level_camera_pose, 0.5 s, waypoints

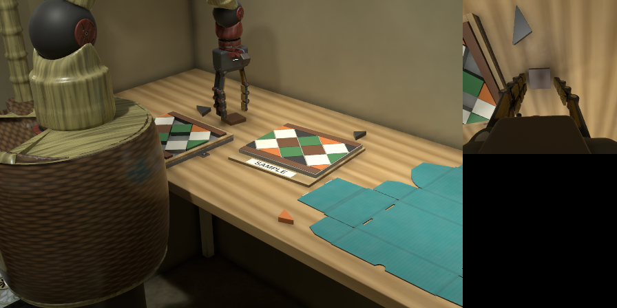R -26 666 1700, 0 100 0, 84 0 54, 65. Base. Camera 709, -2 43 90, 100 5 0
R493667675500600500584500554065 B500500500

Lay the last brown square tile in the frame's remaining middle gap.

R493670675500600500584500554046
